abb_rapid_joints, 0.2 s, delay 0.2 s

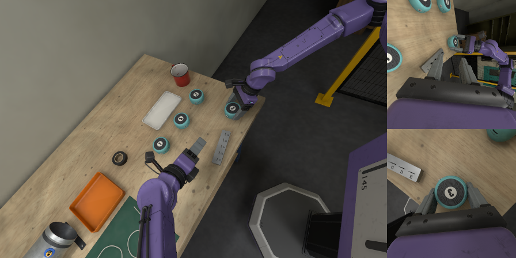R joints 118 75 41 119 72 45 -7, 493 -276 29, 38 30 -87, 62 -78 -1, 70. L joints 121 22 39 91 40 -46 147, 531 -32 161, -3 -87 -49, -45 -42 79, 40. Torso joints 761. Camera 369 124 691, 33 -35 -88, -90 -40 -18
T_ROB_R: MoveAbsJ [118.4,74.8,40.6,118.5,72.3,44.7,-7.3], vmax, fine, tool0;
T_ROB_R: g_MoveTo 69.6;
T_ROB_L: MoveAbsJ [120.6,21.8,39.0,91.2,39.6,-46.1,147.0], vmax, fine, tool0;
T_ROB_L: g_MoveTo 40.3;
Set_torso [761.3];

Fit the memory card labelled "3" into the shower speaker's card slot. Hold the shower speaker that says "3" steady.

T_ROB_R: MoveAbsJ [117.6,74.4,40.3,118.2,71.7,43.4,-6.7], vmax, fine, tool0;
T_ROB_R: g_MoveTo 59.3;
T_ROB_L: MoveAbsJ [120.5,21.7,38.9,90.9,39.7,-46.4,147.2], vmax, fine, tool0;
